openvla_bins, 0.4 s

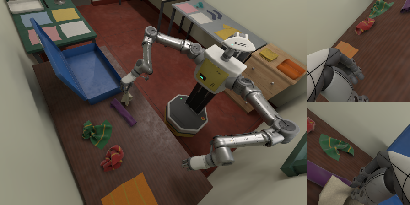R -213 -87 1045, -29 60 74, -76 32 -56, 0, tips 17 41 135, 26 55 135, 6 54 136, -11 46 61. L 213 372 841, -14 53 84, 97 -8 22, 33, tips 15 -26 134, 26 -75 135, 7 -76 135, -11 -44 72. Base. Camera 1776, 14 -53 -84

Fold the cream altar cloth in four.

134 129 140 121 120 132 0 128 128 128 128 128 128 128 128 128 128 128 128 128 128 128 128 128 128 81 128 128 128 128 128 128 128 128 128 128 128 128 128 128 128
